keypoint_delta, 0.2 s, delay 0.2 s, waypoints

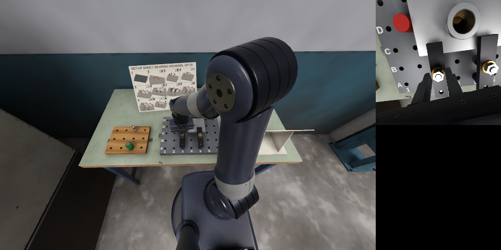R -30 594 347, 0 100 0, 98 0 18, 29. Base. Head -1 55. Camera 694, 0 82 57, 100 0 0

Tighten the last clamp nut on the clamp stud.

R501500500525500465471500536 B500500500
